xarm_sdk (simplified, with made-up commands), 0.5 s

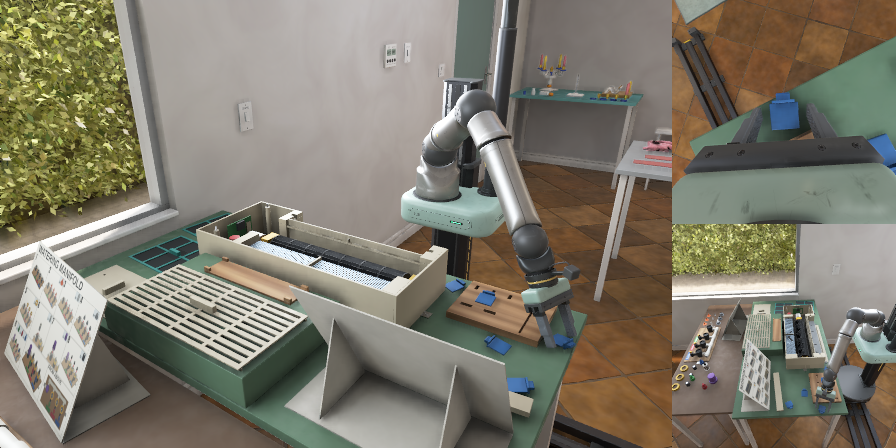R 499 516 8, 19 46 -87, 92 -38 0, 64. Base. Camera 1524 642 688, -74 -54 -40, -58 82 -2
arm.set_servo_cartesian([499.3, 516.5, 8.2, -179.8, -30.1, 67.4])
arm.set_gripper_position(494)
base.move(0.0, 0.0, 0.0)

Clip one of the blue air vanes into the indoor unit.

arm.set_servo_cartesian([499.7, 516.9, 10.5, -179.8, -30.1, 67.4])
arm.set_gripper_position(232)
base.move(0.0, 0.3, 0.0)
